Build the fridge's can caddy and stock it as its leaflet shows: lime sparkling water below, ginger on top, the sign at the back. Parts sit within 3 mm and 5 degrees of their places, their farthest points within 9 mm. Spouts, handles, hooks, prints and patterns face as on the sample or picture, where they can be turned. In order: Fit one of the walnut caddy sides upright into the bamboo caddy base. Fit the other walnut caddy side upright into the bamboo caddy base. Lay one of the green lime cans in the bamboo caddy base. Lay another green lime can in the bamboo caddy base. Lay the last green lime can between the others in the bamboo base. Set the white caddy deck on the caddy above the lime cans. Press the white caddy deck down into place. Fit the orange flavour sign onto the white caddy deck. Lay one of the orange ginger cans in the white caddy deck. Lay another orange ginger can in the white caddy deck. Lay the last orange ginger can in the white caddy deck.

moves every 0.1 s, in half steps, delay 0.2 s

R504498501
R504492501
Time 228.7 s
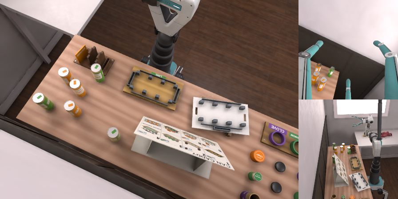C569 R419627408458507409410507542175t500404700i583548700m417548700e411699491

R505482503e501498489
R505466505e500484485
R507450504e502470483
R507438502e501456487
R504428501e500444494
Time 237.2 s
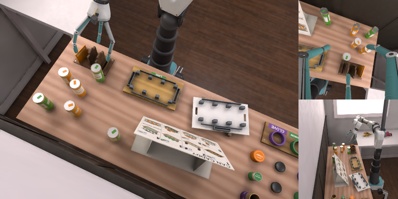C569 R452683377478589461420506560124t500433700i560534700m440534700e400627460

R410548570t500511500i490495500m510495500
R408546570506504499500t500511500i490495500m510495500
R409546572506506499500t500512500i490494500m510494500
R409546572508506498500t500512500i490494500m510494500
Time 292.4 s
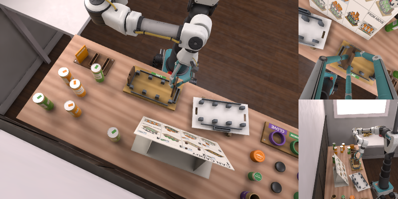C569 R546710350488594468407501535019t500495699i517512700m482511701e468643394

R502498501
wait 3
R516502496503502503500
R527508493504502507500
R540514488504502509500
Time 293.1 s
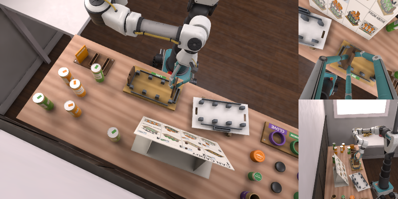C569 R546710349489594467406501535019t500495699i517512700m482511701e469644393

R540516488502502510500
R533518492502502508500
R520518497
R510518499
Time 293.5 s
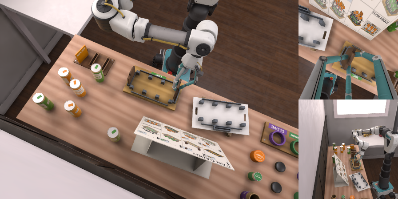C569 R551713347483594470407495537019t500495699i517512700m482511701e478645387

R504518501
R502520501
R502520501
R502520501
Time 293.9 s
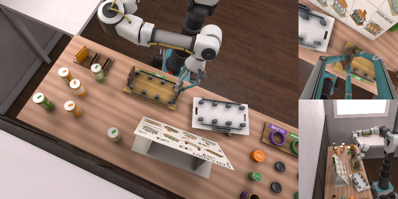C569 R553717347482594470407494537019t500495699i517512700m482511701e479647386

R502520501
R502518501
hold
Rt500504498i499498499m500498499
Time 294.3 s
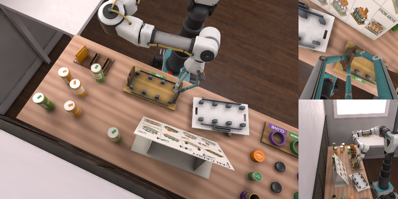C569 R553719347482594470407494537018t500495699i518512700m483512700e479648386

Rt500507497i499496498m499496498
Rt500510496i499494497m499494498
Rt500509497i499494498m499495499
R501496504t500503499i500498500m500498500
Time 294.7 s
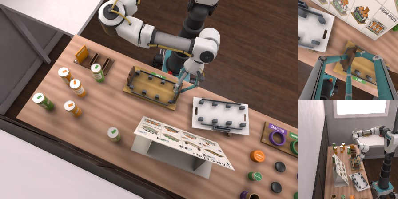C569 R553720347482594470407494537019t500495698i518513699m483512699e479649386

R501490504502500500500t500499500i500500501m500500501
R502484501507500496500t500498500i501501501m499500501
R501478498515500492500t500498500i502501501m498501501
R502470493523500486500t500498500i503501500m498501500
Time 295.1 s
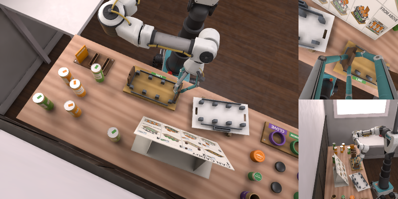C569 R553719347483595473407494537023t500492699i519514700m482513700e479648386

R501464489532500482500t500493500i505502500m495502500
R501460487536500479500t500483500i509503499m490504499
R503462487534500479500t500479501i512505500m486505500
R510470489525498483500t500484501i509504500m489504500
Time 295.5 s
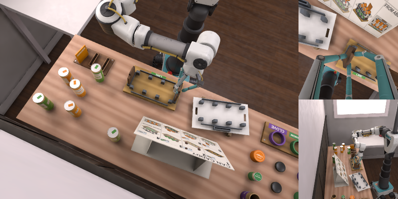C569 R553715346492599488407497536037t500483699i524516700m477516700e477647388

R516480492514498490500t500492500i504502500m495502500
R517496496t500497500i499499500m500499500
R512512499502500500500i497498500m503498500
R504522501i497498500m504498500
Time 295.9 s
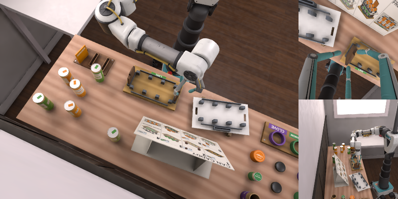C569 R556711345500600500406500535060t500467699i532519700m467519700e478647387

R500528502m503498500
R500530502
R500542502i499499500m503499500
R500548502
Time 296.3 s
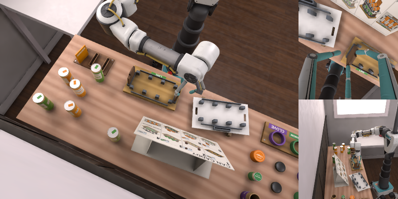C569 R556714345499600500406499535057t500467700i530517699m469517699e478648387

R499550502
R499542502i498500501m504500501
Ri498500502m504500502
Rm505500503
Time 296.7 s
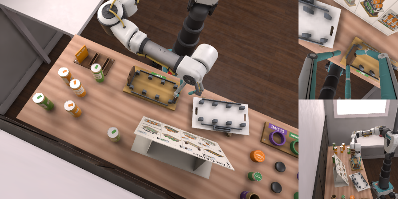C569 R556717346499600500406499535056t500467700i530516698m469516698e479650387

hold
Ri497500503
R500530500m505500503
R502520500i496501503
R502508500m506501503
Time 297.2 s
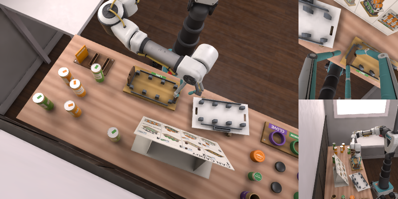C569 R556717346499600500406498535056t500467700i530516699m469516698e479650387

R502494501
R500478502m507500501
R499462502499502496500
R491446506497504497500i500500499m499499499
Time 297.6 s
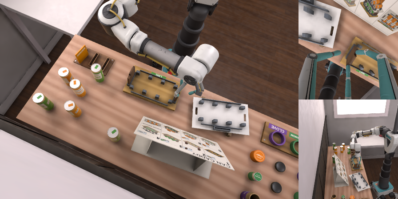C569 R556717345499600501406498535054t500467700i528517701m472518701e479649387

R473450515497512497500i502499498m497500498
R452462522497522497500m496500499
R440476525499532496500m497500499
R441486527499538494500
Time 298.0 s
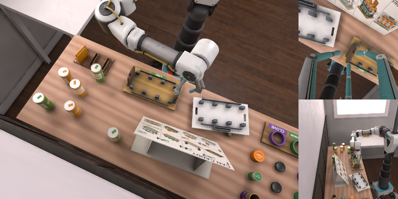C569 R553709346501600499408501539053t500467700i528517700m473517700e474646390

R449494525497542495500
R456498523497544495500
R462500522496546493500
R464500521496546493500
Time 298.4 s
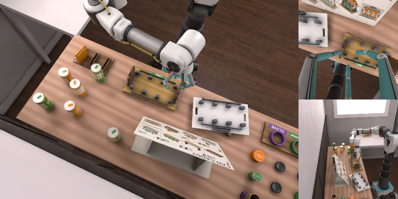C569 R542707351504600497422505562054t500467700i529516699m471517699e464646399

R464498521496546493500
R464498521497544495500
R466498521497544495500
R466500519496544493500e462494555
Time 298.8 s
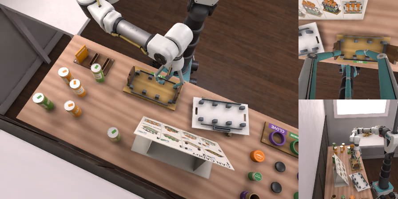C569 R536707353507600493439510579054t500467700i529516699m471517699e457647408

R466500519496544493500
R466498519496544493500
R468498518496546493500
R467498517496546493500
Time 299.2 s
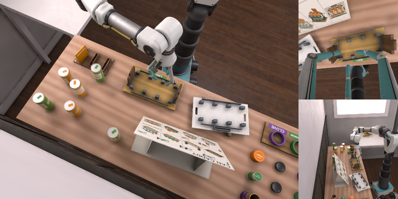C569 R530707356509599489463514592054t500467700i529516699m471517699e451646416

R467498517498546492500
R469498516497544495500
R469498516497544495500
R468498514497544495500
